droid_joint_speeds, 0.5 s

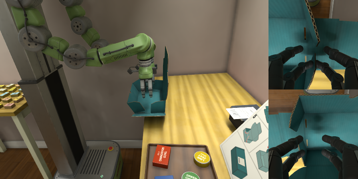R joints -14 -3 46 57 137 124 59, 509 -94 111, 0 0 -100, -2 100 0, 41, tips 18 -29 147, 18 27 146, -18 27 147, -18 -27 147. L joints -7 10 13 73 141 116 59, 515 146 46, 1 0 -100, -1 100 0, 44, tips 18 30 146, 18 -30 146, -18 -6 144, -18 9 145. Torso joints 807. Base. Camera 574 -867 521, -15 88 -44, 99 12 -10

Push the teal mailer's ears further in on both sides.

[0.17, -0.13, -0.07, 0.10, 0.09, -0.15, -0.08, 0.74, 0.000, 0.005, 0.000, 0.000, 0.004, 0.003, 0.000, 0.006, 0.002, 0.000, -0.007, 0.002, 0.00, 0.00, 0.00, 0.00, 0.00, 0.00, 0.00, 0.65, 0.000, 0.000, 0.000, 0.000, 0.000, 0.000, 0.000, 0.000, 0.000, 0.000, 0.000, 0.000, 0.000, 0.000, 0.000, 0.000]
